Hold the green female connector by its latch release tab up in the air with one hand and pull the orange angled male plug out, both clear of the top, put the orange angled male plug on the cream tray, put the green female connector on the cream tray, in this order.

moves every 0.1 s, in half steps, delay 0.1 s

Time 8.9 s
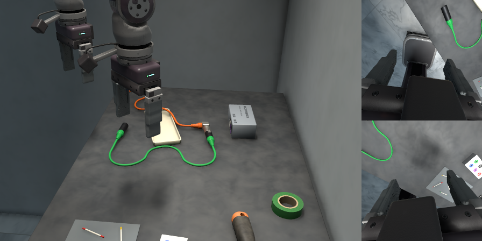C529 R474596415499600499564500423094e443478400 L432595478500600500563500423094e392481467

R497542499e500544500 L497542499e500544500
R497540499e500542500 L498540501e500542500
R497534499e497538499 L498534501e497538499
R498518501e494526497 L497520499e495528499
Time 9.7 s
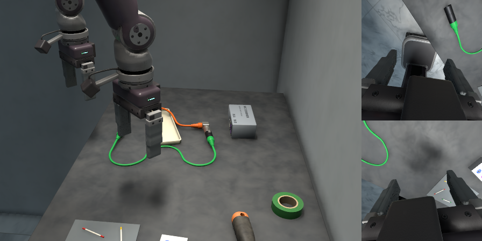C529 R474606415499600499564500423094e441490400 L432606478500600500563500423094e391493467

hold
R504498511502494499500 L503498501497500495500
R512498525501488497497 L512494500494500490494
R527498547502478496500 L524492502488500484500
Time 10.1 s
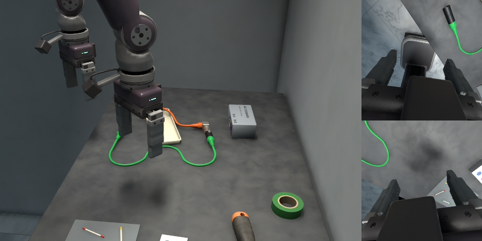C529 R475607416500600500566500425092e442490400 L433606478503600499563497423094e391493467

R540500565504470495496 L535488505484498477492
R546506575504464495500 L541486506481498472500
R548512579505462493497 L541484506479498468494
R549516580504462491500 L542484505479500468500
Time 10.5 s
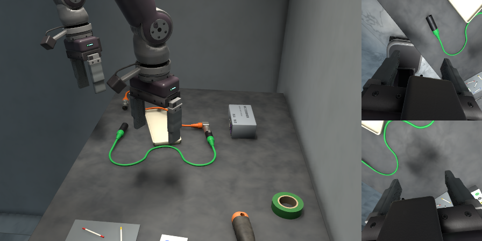C529 R484608430502600502581499441084e445495406 L441604479519597487562478425076e390493471

R547520581504462491497 L543482507479500468495
R549524580504462491500 L543480507477498469500
R551524579504462491496 L544480504477498469494
R549524580504462491500 L544480504479498468500
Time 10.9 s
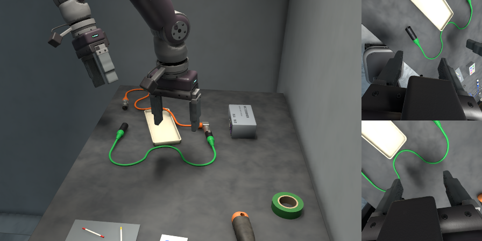C529 R495613447506600505594496466077e451504415 L450600480540588473555454430065e387496476

R549524580504462491497 L542480505479498468494
R549524580503462489500 L542478505479500468500
R548524579503462489497 L541478506479500468494
R545524573503464489500 L538480506478498471500
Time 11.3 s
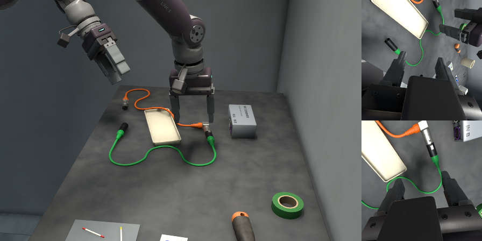C529 R505618464510599508599491493071e455518423 L460596481557572461543433439053e387501481

R539520563501470490500 L533482504482498473500
R526514540502480492500 L520488502487500482500
R512506521502488496500 L509490499494500490500
R504500507
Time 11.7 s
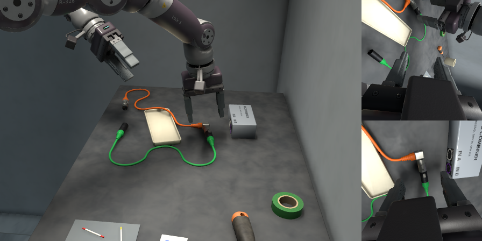C529 R513622475513599511598486511071e458532429 L466593483567558454532421447053e388507485

L499498498499500498500
hold
hold
hold
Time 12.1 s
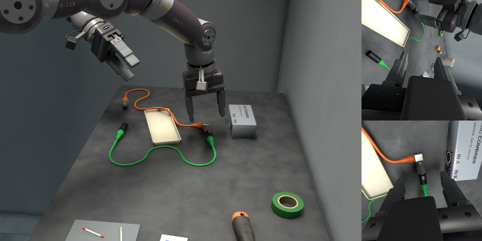C529 R513622476513598511598486513071e458534429 L466593483568557454531421448053e388508485

R499498498
L496496498
hold
L496496498
hold
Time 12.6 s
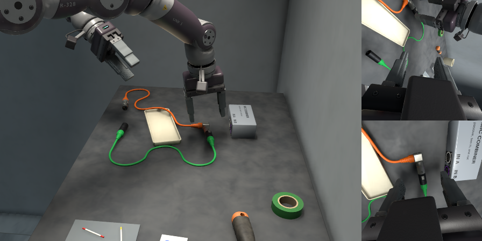C529 R513623476513598512598486512071e459534429 L466593482568557454531421448053e388508485

hold
hold
R499512503499500498473
R500528507500502500460
R500542512502502499500
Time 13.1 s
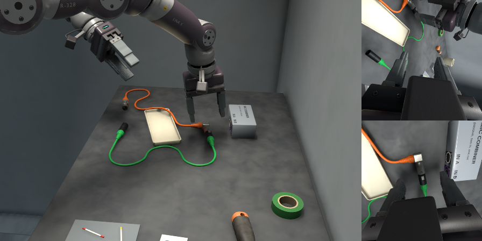C529 R513623476513598511598485513054e459535430 L466593482568557454531421448053e388507485

R503548512
R503544510
R501534506
R499518503
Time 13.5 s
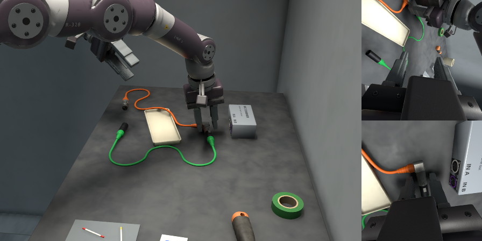C529 R514633479513598511598485512031e459546431 L466593482568557454531421448053e388507485

R500508500
hold
hold
L500500500
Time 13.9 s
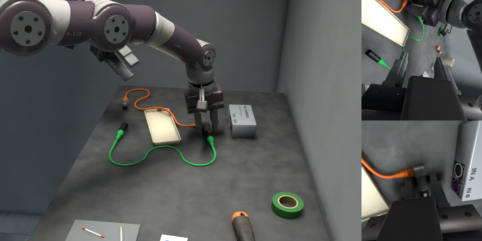C529 R514636479514598512598485512031e459550431 L465593482568557454531421448053e388507485

R499502498500500500469
hold
hold
hold
